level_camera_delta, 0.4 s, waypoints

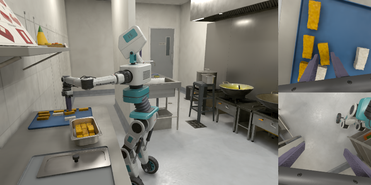R -14 132 2231, 0 100 0, -42 0 -91, 128. L -601 506 1518, 0 100 0, 62 0 -78, 40. Base. Camera 555, 0 23 97, 100 1 0

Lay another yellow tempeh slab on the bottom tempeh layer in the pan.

R500500500 L500517500500500500500 B500500500
